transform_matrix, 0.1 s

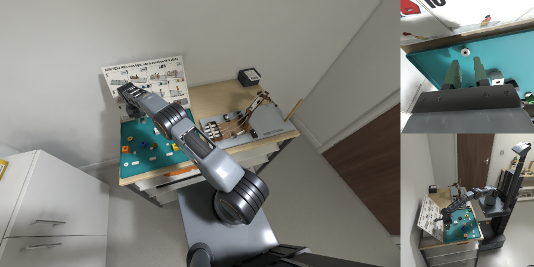R 620 302 52, 0 -1 -100, -2 -100 1, 28. Base. Camera 8 145 682, 54 -17 -82, -30 -95 0
matrix: 1.000 -0.018 0.003 0.620 -0.018 -1.000 -0.007 0.302 0.004 0.007 -1.000 0.052; gripper: 0.028
base: 0.000 0.000 0.000

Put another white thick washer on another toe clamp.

matrix: 1.000 -0.017 0.005 0.621 -0.017 -1.000 0.000 0.303 0.005 0.000 -1.000 0.028
